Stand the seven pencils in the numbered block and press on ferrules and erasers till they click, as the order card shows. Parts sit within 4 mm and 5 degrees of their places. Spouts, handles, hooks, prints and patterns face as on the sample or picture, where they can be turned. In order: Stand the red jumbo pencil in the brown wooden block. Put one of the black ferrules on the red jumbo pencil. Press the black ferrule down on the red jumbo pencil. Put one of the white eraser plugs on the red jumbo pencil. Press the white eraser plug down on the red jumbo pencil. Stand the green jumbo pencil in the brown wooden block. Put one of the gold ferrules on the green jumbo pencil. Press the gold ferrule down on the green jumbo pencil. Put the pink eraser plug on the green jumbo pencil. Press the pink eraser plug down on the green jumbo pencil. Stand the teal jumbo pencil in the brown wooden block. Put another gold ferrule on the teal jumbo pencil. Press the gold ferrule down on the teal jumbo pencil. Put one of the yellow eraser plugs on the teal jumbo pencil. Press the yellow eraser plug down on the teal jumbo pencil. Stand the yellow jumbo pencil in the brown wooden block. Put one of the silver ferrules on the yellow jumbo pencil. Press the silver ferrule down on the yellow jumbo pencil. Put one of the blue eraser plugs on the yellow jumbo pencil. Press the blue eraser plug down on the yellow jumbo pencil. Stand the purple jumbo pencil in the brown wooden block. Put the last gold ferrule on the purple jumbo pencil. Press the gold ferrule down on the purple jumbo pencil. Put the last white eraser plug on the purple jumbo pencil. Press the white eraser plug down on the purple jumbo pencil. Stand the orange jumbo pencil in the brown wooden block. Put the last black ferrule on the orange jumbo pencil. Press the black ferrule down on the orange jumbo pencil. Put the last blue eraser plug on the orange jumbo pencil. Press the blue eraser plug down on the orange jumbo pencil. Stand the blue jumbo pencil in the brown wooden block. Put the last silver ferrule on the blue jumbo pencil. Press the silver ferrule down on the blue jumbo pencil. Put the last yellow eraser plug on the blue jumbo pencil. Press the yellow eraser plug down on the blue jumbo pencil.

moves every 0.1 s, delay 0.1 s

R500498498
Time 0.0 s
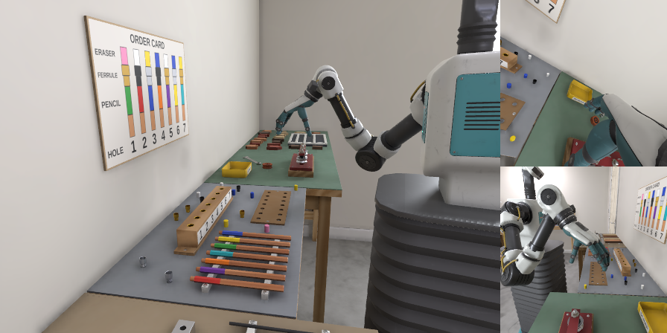C515 R540547545500600500409500541096t515488623i521606624m504606625r487607622l472604602e607564524

Rm500498500
Ri498500500m500481499r500489501l500498501
Ri496500500m500456485r500458494l502476507
Ri495500500m502445462r502437467l506446496
Rm502458456r503449447l507439468
Ri498500500m502482469r502476456l505461455
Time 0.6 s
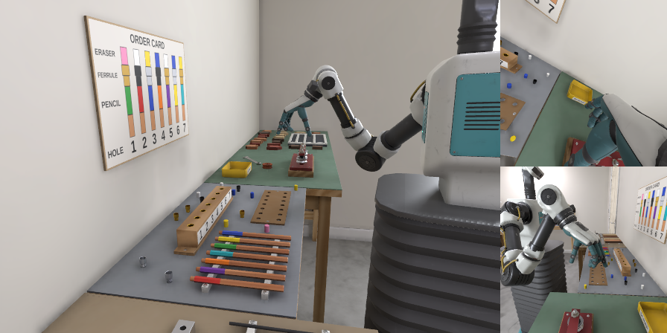C515 R539547544500600500409500541076t515488623i517605624m505553600r488551603l476563606e607564524

Rr501496479l501489465
Rm500499494l500501483
Rm500500495r500500498
R500496499r500501496l501500497
R501489499e503491501
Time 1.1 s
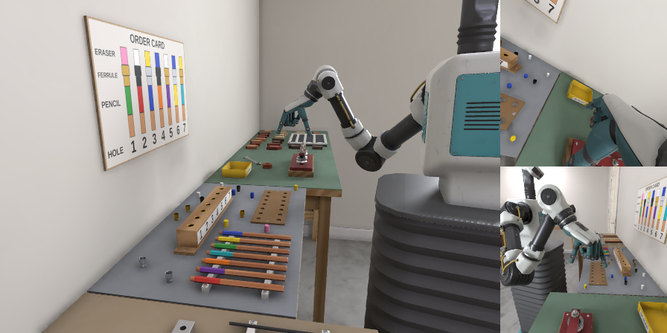C515 R539547545500600500409500541072t515488623i516605624m506544575r490539569l478539561e607564524

R501481498r500500498e503483499
R500474498r500500499e502477498
R500472498e500475498
R500473498e500476499
R500477498e502478498
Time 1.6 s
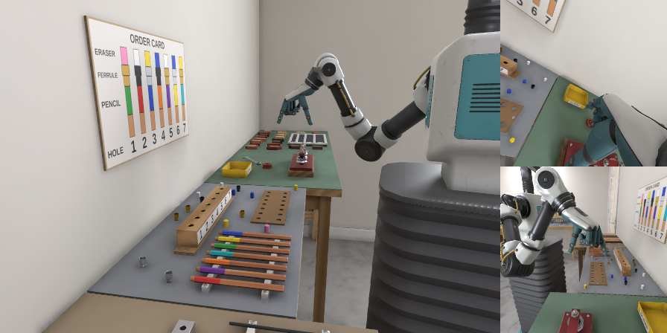C515 R540536545500600500409500541072t515488623i516605624m506544574r490540566l479539560e605554524

R500480499e504480498
R500479499e504479499
R500479498e504479499
R500479498e503479499
R500480498e504480500
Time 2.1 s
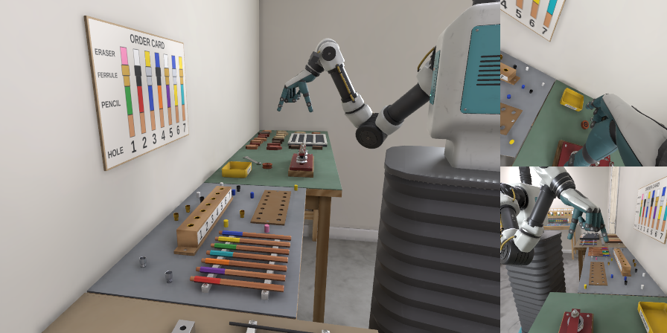C515 R540525545500600500409500541072t515488623i516605624m506544574r490540566l479539560e604543522

R500485498e507483499
Re507490500
hold
R500500499
hold
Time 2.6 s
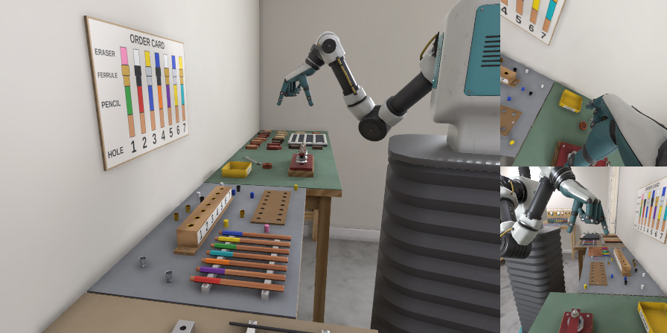C515 R540521544500600500409500540072t515488623i516605624m506544574r490540566l479539560e606536521

hold
hold
B499503506
B497507517
B494513531
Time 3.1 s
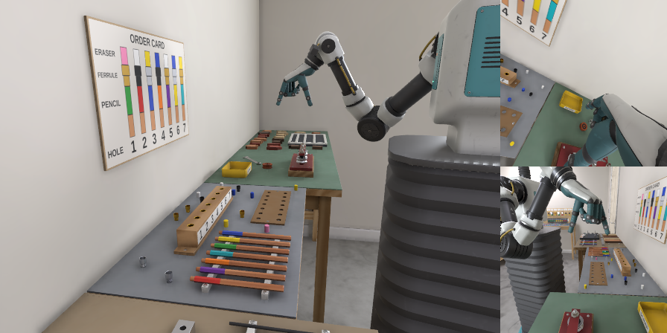C515 R538521543500600499408500539072t515488623i516605624m506544574r490540566l479539560e605536521

B491518543
B488523554
B486526563
B485528569
B485530573
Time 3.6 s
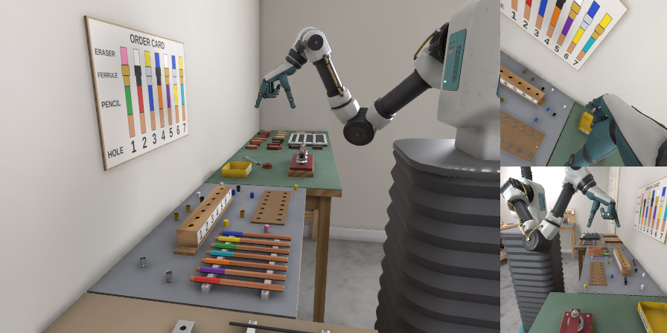C515 R517520512500600500402500521072t515488623i516605624m506544574r490540566l479539560e588537505

B484530574
B484530574
B485529570
B486527564
B488523556
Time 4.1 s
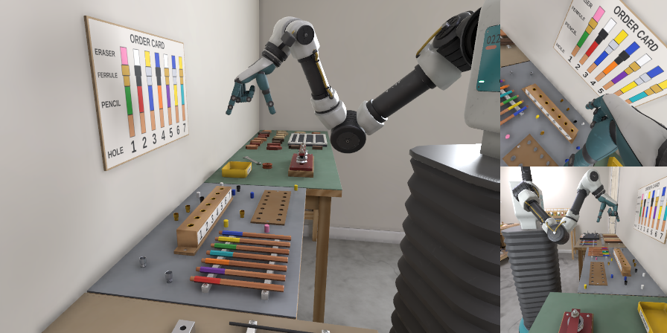C515 R499520464500600500400500493072t515488623i516605624m506544574r490540566l479539560e569536477

B490519547
B493514535
B496509522
B498504509
hold
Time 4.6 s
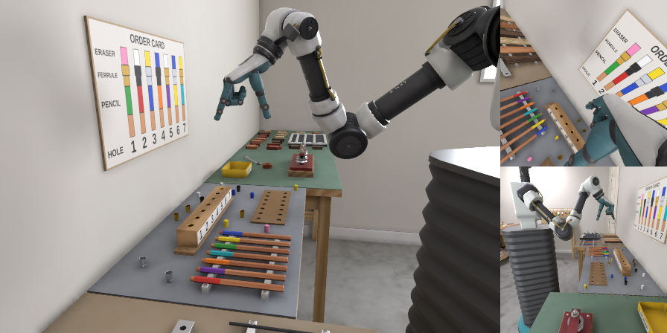C515 R495520439500600500402500480072t515488623i516605624m506544574r490540566l479539560e562536459

hold
hold
hold
hold
R501502493500497500500t500511501i500489501
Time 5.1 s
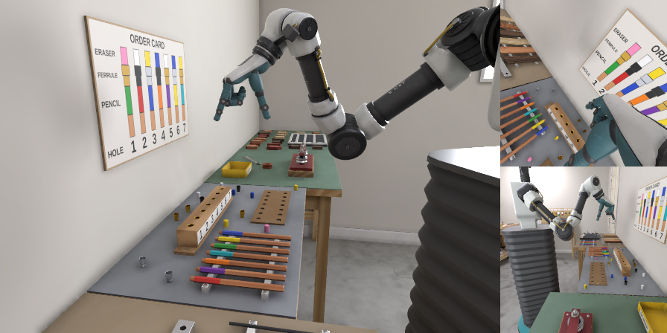C515 R495520439500600500402500480072t515488623i516605624m506544574r490540566l479539560e562536458

R499508489499494500500
R498516482498490499500t500514501i500487501
R497521476497486499500t500512500i500487500
R497524471496483499500t500513500i500487500
R497525470496483500500t500513500i500488500
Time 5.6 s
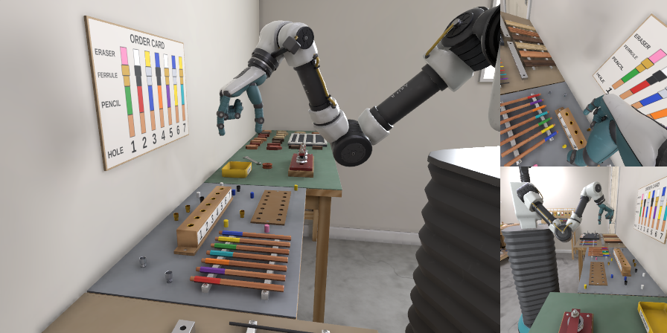C515 R493528430502600496407500463045t515505624i516587625m506544574r490540566l479539560e564540454

R498526470495483500500t500512500i500488500
R499527471495483500500t500510500i500488500
R499526471495483500500t500509500i500488500
R498526471495483500500t500509500i500488500
R499527471496483500500t500510500i499495500
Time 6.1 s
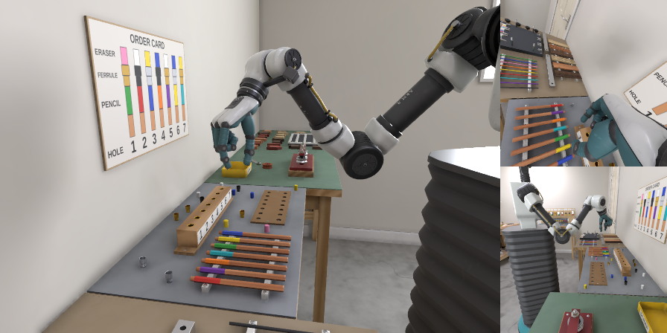C515 R492543415505599489424497435019t515522625i516568625m506544574r490540566l479539560e567546446

R500527471495483500500t500509500i500495500
R500527471495482500500t501511497i502487496m500500499r500500499l500500499
R500527471495483500500t500503500i500498500m501500500r500501500
R500527471495483501500t501512496i502488496m500500499r500500499l500500499
R501527471495483501500t499498501i499506502m500500501r500500501l500500501
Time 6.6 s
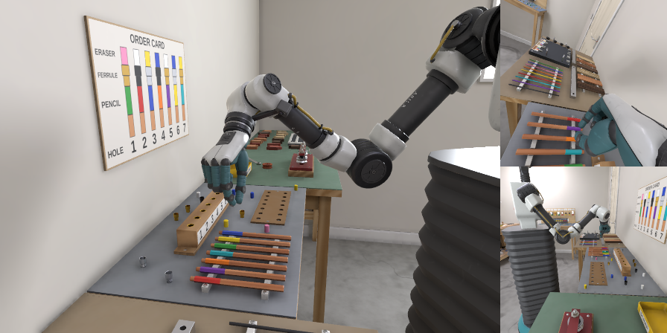C515 R491559399510598483448490415002t516534624i516557624m507544574r490540566l479539559e568548435

R502528471494483501500l500500501
R502529471494483501500
R502529474495485501500t500497501
R503528476496488501500r500500499
R503524483498492501500
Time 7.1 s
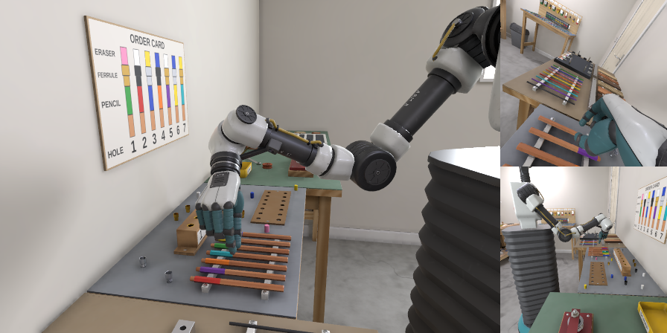C515 R491576384515596477476481405005t515532624i516561626m506544575r490540567l479539560e565547425

R503518490499496500500
R501508497
R501501499
hold
hold
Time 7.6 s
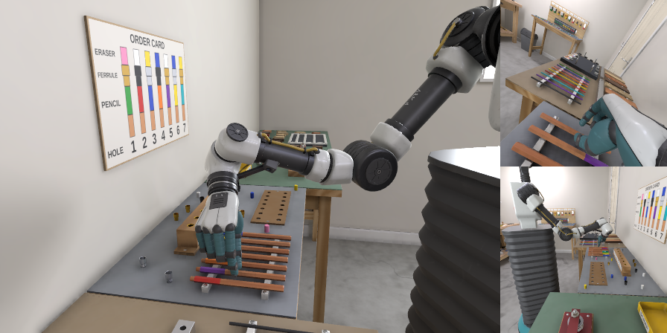C515 R492582381517596476482479404006t515532624i516562626m506544575r490540566l479539560e564546422

hold
hold
R502497499
R502496499
hold
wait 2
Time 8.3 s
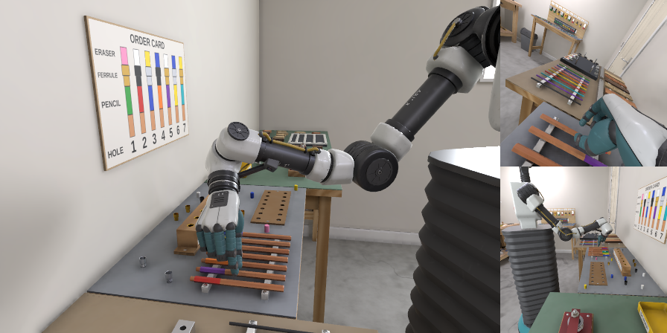C515 R492582380517596476482479404006t515532624i516562626m506544575r490540566l479539560e564546421

R499506497
R498513496
R499514496
R500511497
R501506498
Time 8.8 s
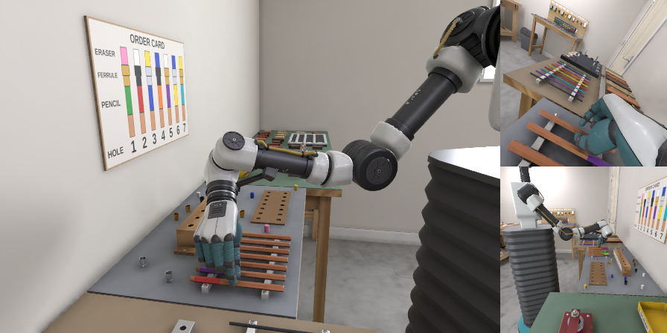C515 R491587379517596476482479404006t515532624i516562626m506544575r490540566l479539560e563545420

R501502499t500505500i500495500
hold
R501500499t500505500i500494500
Rt500502499i500497499
Rt500506498i501493498m500500498r500500499l500500499
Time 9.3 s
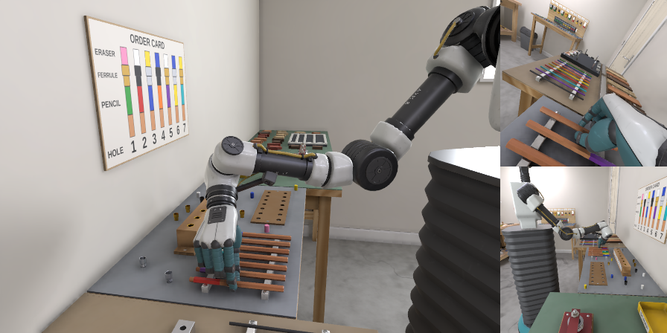C515 R491589379517596476482479404000t515536625i516558626m506544575r490540566l479539560e563545420

Rt501509497i502490496m500500497r500500497l501500497
Rm500500497
R502497500m500500497r500500497l501501497
R502490501t501508498i501493498m500500497r500500497l501500497
R501482503500500501500t501507498i501494498m500500497
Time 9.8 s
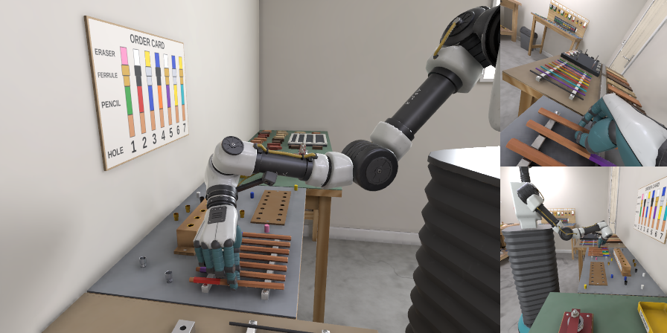C515 R491588379517596476481479404000t515536624i516556625m506544571r490540562l479540556e563545420

R499478507501501504500m500500497r500500497l500500498
R497479511503501507500t501506498m500500497r500501498l500501498
R495481515505502512500i500494498m500500497
R493482518506503516500l500501499
R492484519506504517500t500505499r499501499
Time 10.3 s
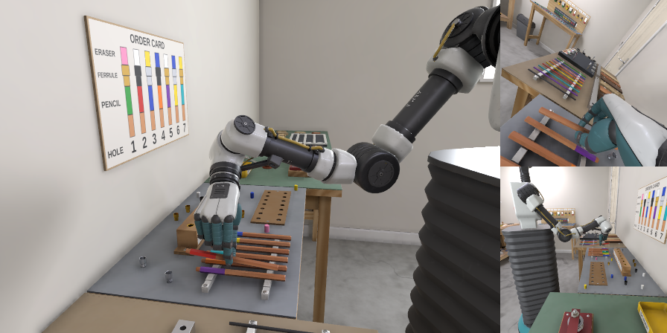C515 R489579385503598481482482403000t515536624i516557625m506544566r491541559l479540553e566548423

R493485519506504517500i501495499r499501500
R493486519506504517500
R493487519506503517500m500500501l500500501
R493487519507503517500
R494487519507504517500
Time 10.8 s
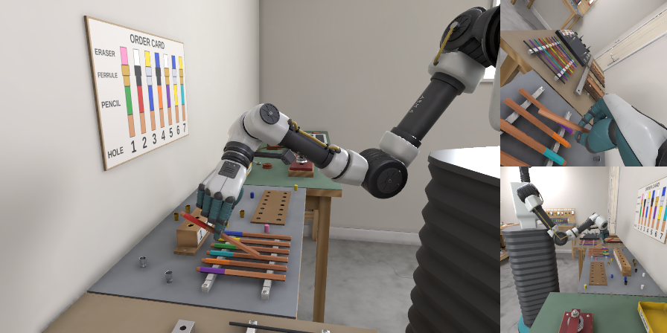C515 R483572397471595493480487403000t515536624i516557626m506544566r490541559l478541554e573552428

R494487518506504517500t501505498
R494488519507504517500
R494488519507504517500
R494488519507503517500
R494488518507503517500
